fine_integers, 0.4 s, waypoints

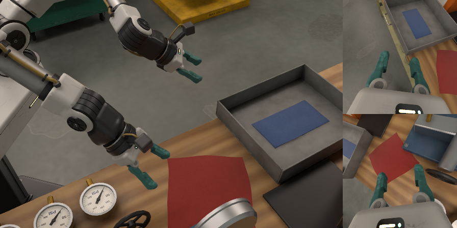R 572 -96 145, 68 1 -73, -8 -99 -10, 59. L 583 227 151, 72 29 -63, 24 -96 -17, 45. Camera 710 -485 757, -18 65 -73, 96 26 0
57225,-9596,14486,-28631,1702,-11281,5900,58256,22740,15054,-26143,-2135,-12023,4540

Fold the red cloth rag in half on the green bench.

61481,-8599,11982,-29809,6120,-11297,4987,63039,23811,14373,-25337,-6117,-11541,3943
